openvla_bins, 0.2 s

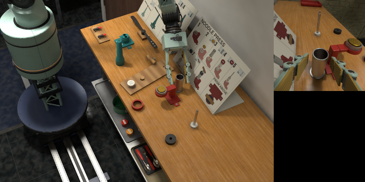R 218 -58 1804, 12 99 -5, -99 11 -9, 68. Camera 2241, 0 -62 -78

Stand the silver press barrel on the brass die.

128 129 128 128 128 128 99
